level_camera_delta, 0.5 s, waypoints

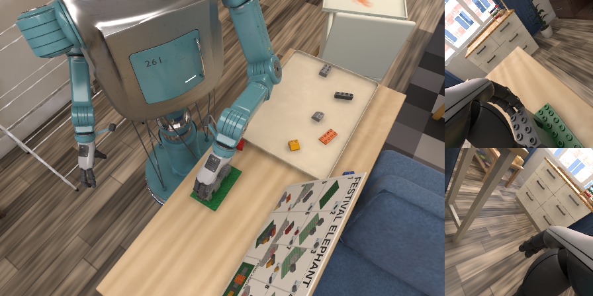R -484 964 488, 0 100 0, -17 0 -98, 96, tips 15 -12 123, 21 106 124, 4 106 125. L -61 813 363, -2 100 0, 54 1 84, 58, tips 15 -9 124, 24 -82 125, 6 -83 125. Base. Camera 1658, -2 86 51, 100 3 0

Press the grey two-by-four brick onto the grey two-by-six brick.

R500500500t500500500i500500500m500500500 L498492499500500500508t500505500i500496500m500496500 B500500500
